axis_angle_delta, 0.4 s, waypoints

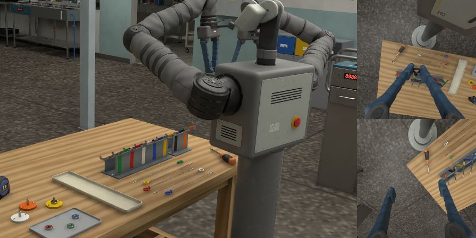R 365 -336 387, 0 1 -100, 32 95 1, 124. L 324 -73 410, -15 -4 -99, -20 98 -1, 16. Camera -929 1280 733, 70 -66 -28, -68 -73 6

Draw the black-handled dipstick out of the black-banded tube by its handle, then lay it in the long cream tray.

right position: 0.0 0.0 0.0; rotation: -0.95 0.29 0.12 0.1
left position: 1.6 9.0 -0.6; rotation: 0.20 -0.28 0.94 4.5; gripper: 1.1
